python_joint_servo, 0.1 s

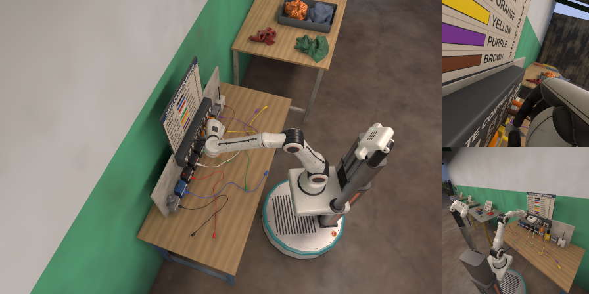R joints 8 25 86 -87 86 103, 677 -309 248, 25 -40 -88, -32 -89 31, 0, tips 24 52 155, 26 80 156, 9 64 89, -15 61 79, -31 59 72. Torso joints 466. Base. Camera 560 721 1819, 2 -50 -87, -100 5 -5
arm.servo_j([0.144, 0.434, 1.502, -1.526, 1.499, 1.806])
arm.gripper.move(0.000)
arm.move_thumb(0.024, 0.052, 0.155)
arm.move_index(0.026, 0.080, 0.156)
arm.move_middle(0.009, 0.064, 0.089)
arm.move_ring(-0.015, 0.061, 0.079)
arm.move_little(-0.031, 0.059, 0.072)
torso.move(0.466)
base.move(0.000, 0.000, 0.000)

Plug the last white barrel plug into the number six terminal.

arm.servo_j([0.148, 0.449, 1.479, -1.526, 1.496, 1.801])
arm.move_thumb(0.026, 0.057, 0.153)
arm.move_index(0.027, 0.074, 0.153)
arm.move_ring(-0.014, 0.061, 0.079)
arm.move_little(-0.030, 0.059, 0.072)
